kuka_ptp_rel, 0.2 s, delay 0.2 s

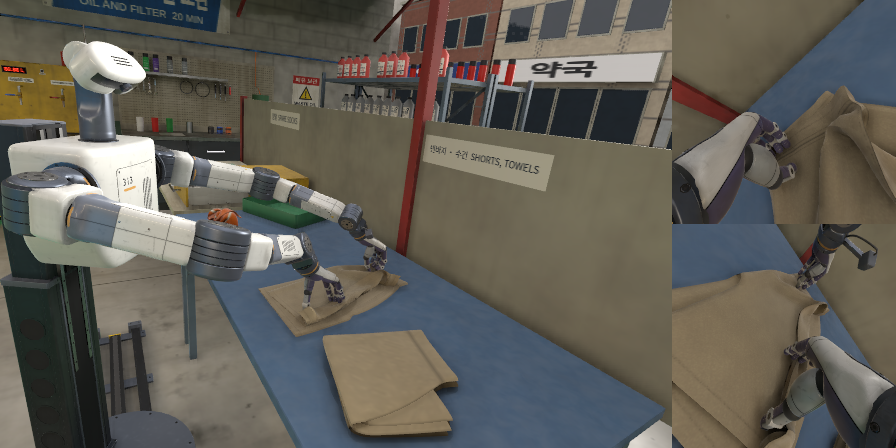R joints 83 10 -106 82 -122 43 -143, 579 100 22, 8 -7 -99, 64 77 -1, 96, tips 15 -10 123, 21 104 125, 4 104 125, -13 105 122, -28 101 104. L joints 76 36 -91 48 -122 49 -127, 757 389 19, 1 0 -100, -90 -43 -1, 24, tips 15 -28 124, 21 -66 125, 4 -66 125, -13 -61 122, -28 -63 109. Torso joints 661. Base. Camera 601 -886 580, 1 95 -30, 100 2 8

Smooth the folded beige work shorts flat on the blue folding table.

R: PTP_REL {A1 0.19, A2 1.00, A3 -0.08, A4 -0.20, A5 1.09, A6 -0.64, A7 -1.57}
L: GRIP(24.6)
